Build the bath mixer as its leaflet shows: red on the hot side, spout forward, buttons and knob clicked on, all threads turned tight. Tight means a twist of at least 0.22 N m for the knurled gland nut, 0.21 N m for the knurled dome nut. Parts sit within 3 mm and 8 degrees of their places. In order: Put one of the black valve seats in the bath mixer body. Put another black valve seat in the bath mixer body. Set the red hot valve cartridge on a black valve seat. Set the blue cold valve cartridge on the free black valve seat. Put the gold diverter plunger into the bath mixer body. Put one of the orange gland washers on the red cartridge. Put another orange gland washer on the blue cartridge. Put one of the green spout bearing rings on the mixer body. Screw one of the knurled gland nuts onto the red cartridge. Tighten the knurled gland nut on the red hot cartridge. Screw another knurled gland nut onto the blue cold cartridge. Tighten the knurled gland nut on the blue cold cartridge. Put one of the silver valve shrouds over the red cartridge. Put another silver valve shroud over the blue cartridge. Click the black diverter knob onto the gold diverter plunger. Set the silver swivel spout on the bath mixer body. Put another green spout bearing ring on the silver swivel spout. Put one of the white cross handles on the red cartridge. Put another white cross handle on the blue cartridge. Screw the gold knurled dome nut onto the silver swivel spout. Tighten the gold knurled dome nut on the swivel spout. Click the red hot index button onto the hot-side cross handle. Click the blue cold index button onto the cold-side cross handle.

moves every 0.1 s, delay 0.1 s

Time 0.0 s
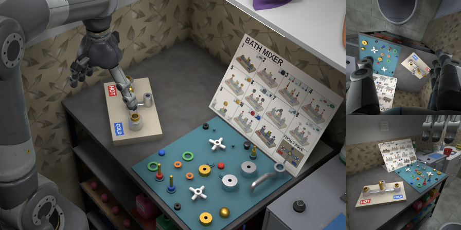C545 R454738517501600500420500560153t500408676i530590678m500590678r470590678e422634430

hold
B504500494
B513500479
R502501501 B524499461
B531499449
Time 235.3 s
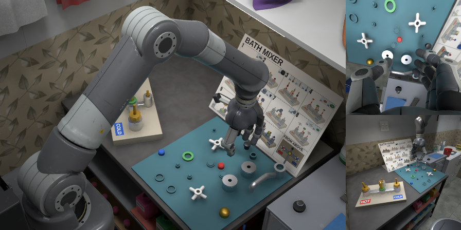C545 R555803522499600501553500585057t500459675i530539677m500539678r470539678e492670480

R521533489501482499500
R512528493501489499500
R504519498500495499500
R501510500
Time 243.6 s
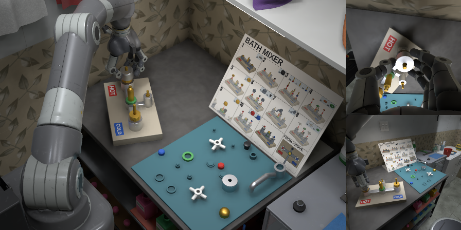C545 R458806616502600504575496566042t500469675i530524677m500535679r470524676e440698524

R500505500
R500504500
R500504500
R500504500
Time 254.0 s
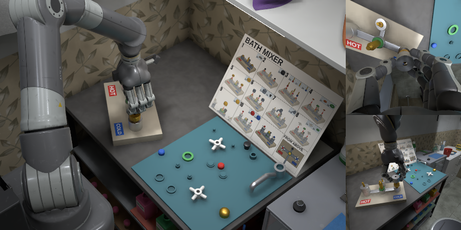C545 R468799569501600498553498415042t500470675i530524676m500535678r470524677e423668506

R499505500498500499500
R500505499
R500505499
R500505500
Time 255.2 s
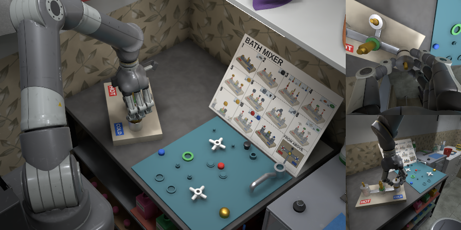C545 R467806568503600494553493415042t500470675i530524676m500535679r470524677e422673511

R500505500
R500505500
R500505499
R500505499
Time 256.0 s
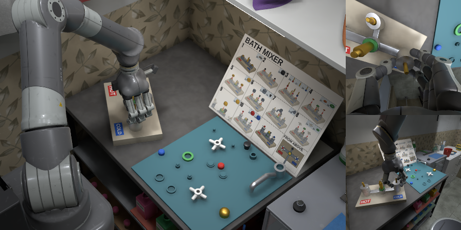C545 R467810568503600495553494415043t500470675i530524676m500536679r470524677e422675512

Rt500502500m500497500
Rt500499500i500501500m500501500r500501500
Rt500498500i500503500m500502500r500503500
Rt500496500i500504500m500503500r500504500
Rt500495499i500506500m500504499r500506500
Rt500493500i500509501m500504499r500510501
Ri500508501m500501499
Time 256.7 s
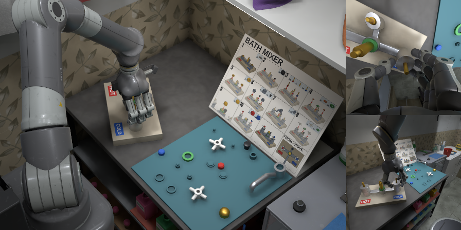C545 R467810568503600494553494415050t500466675i530528676m500539679r470528677e422675512

Ri500506501m500497500r500506501
Rr500503501
R500499500
R500494500i500501500r500501500
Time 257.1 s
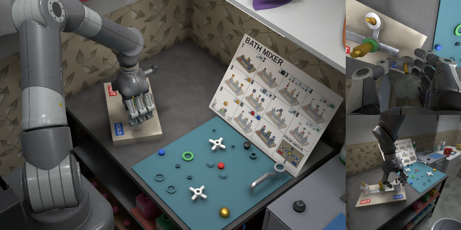C545 R467810568503600494553493415054t500461675i530536678m500539678r470536678e422675512

R500486500
R500476500
R500469500
R501470499
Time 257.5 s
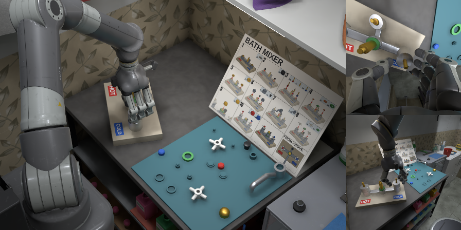C545 R467802569504600495553494415054t500461675i530537678m500538678r470537678e421670508

R500475499
R500483500
R500491501
R501497500
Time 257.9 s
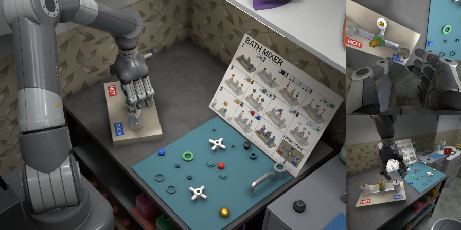C545 R467793568503600495553494415053t500461675i530537678m500538678r470537678e421666505

R500499500
hold
hold
Rt500498501i500502501r500502500
Rt500490503i500513502m500509502r500513502
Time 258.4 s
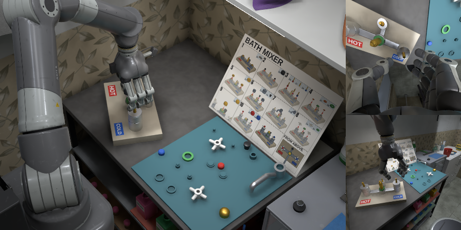C545 R467792568504600494553493415054t500461676i530537678m500538678r470538678e421666504

Rt500472505i500543502m500526504r500538503
Rt500457502i500561494m500541502r500571488
Rt500460498i500567479m500541497r500565481
Ri500539482m500527495r500538484
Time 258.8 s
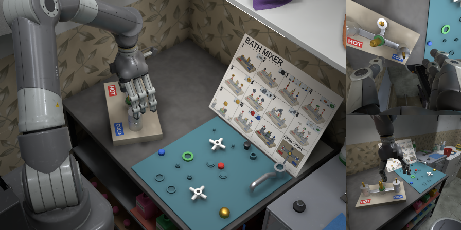C545 R467792568503600494553493415119t500429681i530589678m500571682r470593676e421666504

Rt500487497i500516490m500513497r500516489
Rt500490497i500511491r500510491
Rt500494498r500505496
R502499499501500500500t500503499m500495500r500507493
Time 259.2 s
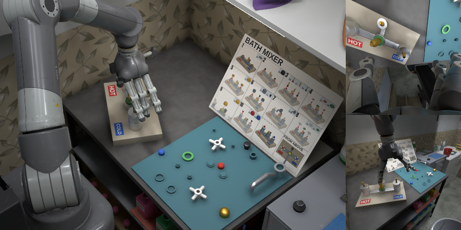C545 R467792568503600494553493415153t500409676i530621660m500591678r470618663e421666504

R508497498502501501500t500511500m500488500
R517496496504501502500t500511500m500489500
R531500493504502503500t500510499m500490499
R544504489503505502500t500508499m500490499
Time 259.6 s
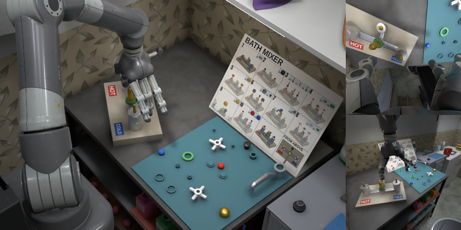C545 R475791567501600499551499414134t500420676i530624657m500577679r470624657e426664503

R553507488502508501500t500507499m500489499r500501500
R556509488501509501500t500506500m500488500
R557511487500510500500t500506500m500487500
R557511488500511500500t500507500m500487500
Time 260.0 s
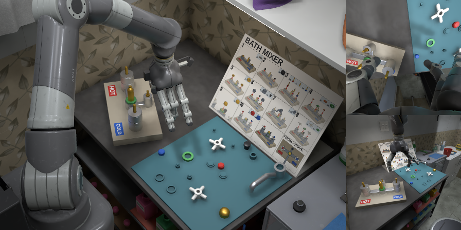C545 R499795561500600500539500408111t500428676i530624657m500562678r470625656e440668507

R556512487500511500500t500508500m500488500
R556513487500510499500t500509500m500488499
R557513487501510499500t500509500m500488493
R556513488501510500500t500510500m500488489
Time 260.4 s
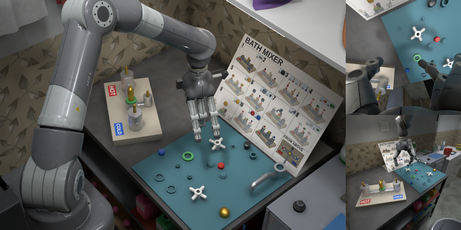C545 R521800556500600500526500403090t500436676i530624657m500548677r470625657e451675510

R556514487500511500500t500510500m500487485
R555515488500511499500t500510500m500489489
R551514489501509499500t500509499m500490494
R546513490501508499500t500511492m500498498
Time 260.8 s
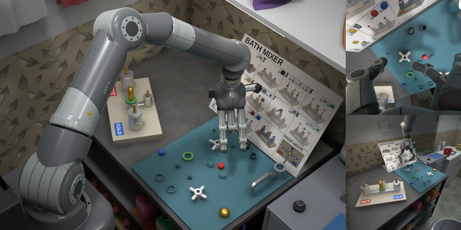C545 R548807550499600500508500400059t500448676i530624657m500531661r470625657e472689512

R537512491501506499500t500512487m500497499
R528511493501504499500t500512484m500498500
R518507496t500512488
R510505498t500509494
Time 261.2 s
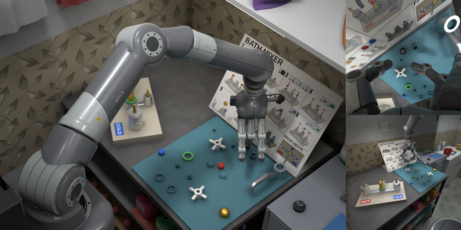C545 R561812547499600500501500400042t500463662i530624657m500528660r470625657e480697511

R504502500t500504500m500499500
Rt500495505i500498501m500496498r500498502
R500500500t500495502i500501500m500499500r500499500
Rt500504498
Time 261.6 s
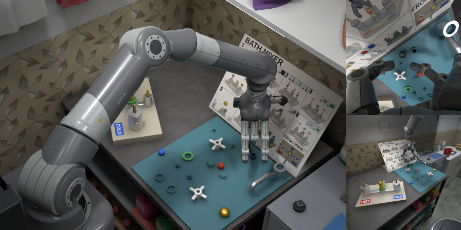C545 R563812547500600501502501400037t500466660i530623658m500525659r470625657e482699510

Rt500506497m500502501r500501499
Rr500505496
Rr500505496
hold
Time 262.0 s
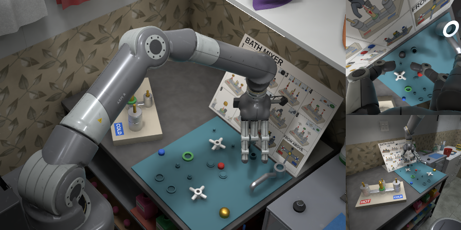C545 R563813547500600501502501400033t500470658i530625656m500527660r470625657e482698510

hold
R500505500
R499512500
R499519501
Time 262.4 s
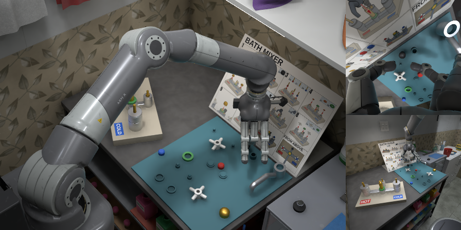C545 R562815547500600501502501400033t500471658i530625656m500527660r470623658e483700511

R499522502
R499523501500500500500
R500521500
R500516500
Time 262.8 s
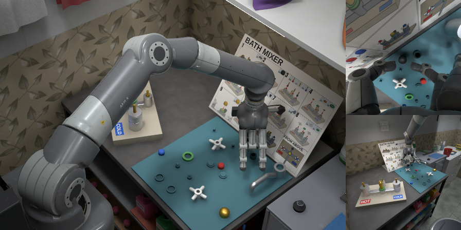C545 R562824547500600500502500400033t500471658i530625656m500527660r470623658e484705512

R500509500
R500504500
hold
hold
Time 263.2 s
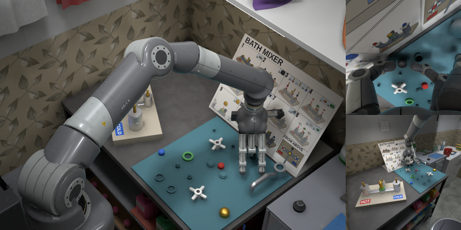C545 R562828547500600500502500400033t500471658i530625656m500527660r470623658e485708512

hold
Rt500504500m500495500
hold
Rt500504500m500495500
Rt500503500m500495500
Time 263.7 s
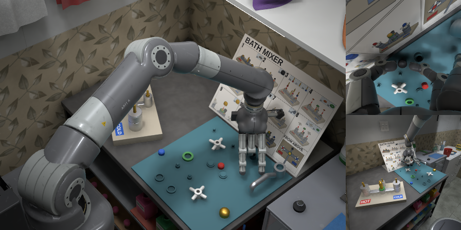C545 R562828547500600501502501400025t500474658i530625656m500522660r470623658e485708512

Rt500503500m500495500
Rt500503500m500495500
Rt500504500m500495500
Rt500504500m500495500
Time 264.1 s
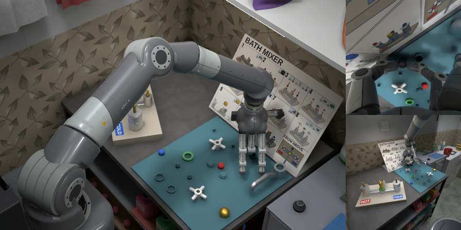C545 R562828547500600501502501400017t500477658i530625656m500517660r470623658e485708512

Rt500500499m500499499
Rt500502498i500497503m500495497r500499500
R499498500i500494505r500497502
R497493501t500504498i500493506m500494498r500496503
